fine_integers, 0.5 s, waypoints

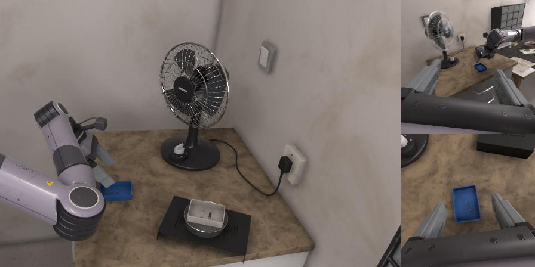R 371 -390 87, 40 -49 -78, -77 -64 1, 83. L 333 25 270, 28 -96 -7, -92 -25 -31, 94. Camera -234 -912 692, 79 35 -50, 47 -87 13
37141,-39049,8669,24591,-11423,8637,8286,33253,2523,26974,13429,-13776,15868,9400

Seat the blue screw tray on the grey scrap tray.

37349,-38190,6839,24692,-11372,8650,8286,33251,2514,26945,13435,-13773,15859,9400
